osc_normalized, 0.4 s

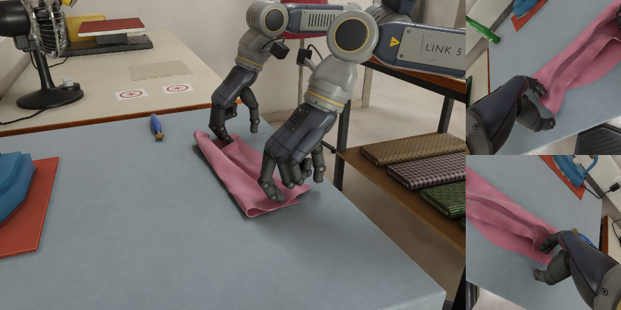R 455 -259 22, -21 0 -98, 98 4 -21, 43, tips 15 18 125, 24 76 125, 7 76 125, -10 41 66, -21 39 60. L 436 -23 22, -20 -1 -98, -98 -3 20, 56, tips 15 -9 125, 24 -80 125, 6 -82 125, -10 -40 66, -21 -39 60. Camera 675 456 346, -24 -86 -45, -96 29 -4

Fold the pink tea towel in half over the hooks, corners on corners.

[0.009, -0.042, -0.003, 0.000, 0.000, 0.000, 0.09, 0.000, 0.000, 0.000, 0.000, 0.000, 0.000, 0.000, 0.000, 0.000, 0.000, 0.000, 0.000, 0.000, 0.000, 0.000, 0.070, 0.011, 0.005, 0.000, 0.000, 0.000, -0.32, 0.000, 0.000, 0.000, -0.002, -0.022, 0.000, -0.001, -0.014, 0.005, 0.000, 0.000, 0.000, 0.000, 0.000, 0.000]
